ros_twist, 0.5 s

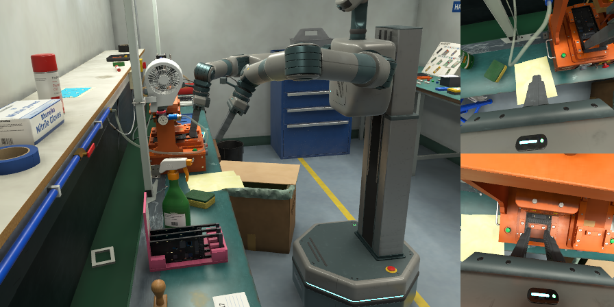R 743 -33 138, 25 -1 -97, -2 -100 1, 35. L 647 163 172, 50 -1 -87, 0 -100 1, 0. Base. Camera 774 1658 632, -10 -94 -33, -99 12 -3

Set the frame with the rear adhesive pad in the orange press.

right_twist: {linear: {x: -0.001, y: 0.000, z: -0.013}, angular: {x: 0.00, y: -0.07, z: 0.00}}
right_gripper: {position: 0.042}
left_twist: {linear: {x: 0.000, y: 0.000, z: 0.000}, angular: {x: 0.00, y: 0.00, z: 0.00}}
left_gripper: {position: 0.000}
cmd_vel: {linear: {x: 0.000, y: 0.000}, angular: {z: 0.000}}
